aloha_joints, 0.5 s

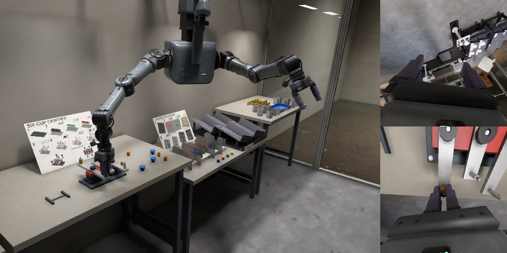R joints 57 48 -71 25 -68 -3 17, 472 -620 952, -1 0 -100, -71 71 1, 17. L joints 78 8 -22 37 -18 -87 21, 807 307 1357, 43 37 -83, -9 93 36, 94. Torso joints 632. Base. Camera 1877 -743 1658, -88 36 -31, 36 93 5
[1.358, 0.142, -0.388, 0.650, -0.314, -1.524, 0.365, 1.00, 0.990, 0.841, -1.232, 0.428, -1.189, -0.054, 0.297, 0.18, 0.632, 0.000, 0.000, 0.000]

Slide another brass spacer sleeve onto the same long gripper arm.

[1.358, 0.142, -0.388, 0.650, -0.314, -1.525, 0.365, 1.00, 0.987, 0.847, -1.229, 0.439, -1.189, -0.058, 0.303, 0.38, 0.632, 0.000, 0.000, 0.000]
